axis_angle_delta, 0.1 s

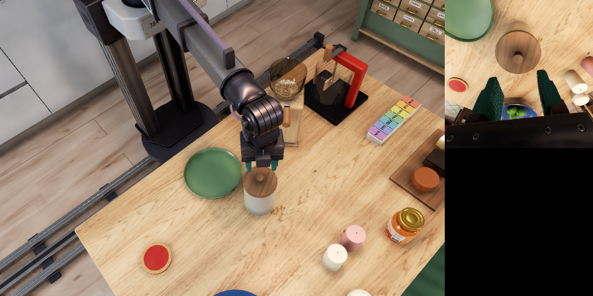R 774 -154 239, 0 0 -100, 64 77 0, 49. Camera 1071 -463 954, -46 31 -83, 65 75 -8

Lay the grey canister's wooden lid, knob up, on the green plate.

position: 0.0 0.0 -0.3
